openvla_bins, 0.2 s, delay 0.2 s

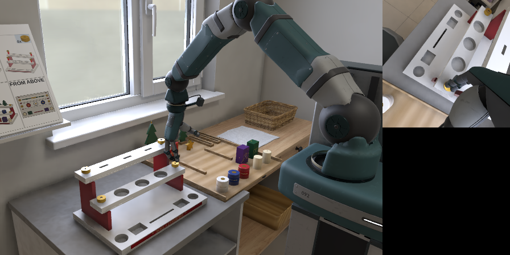R -18 65 1163, 45 63 63, -65 71 -26, 96, tips 15 -12 123, 24 104 125, 6 106 125. Base. Camera 1439, 3 -94 -35

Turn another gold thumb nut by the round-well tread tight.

116 129 131 131 61 102 255 128 128 128 128 128 128 128 128 128 128 128 128
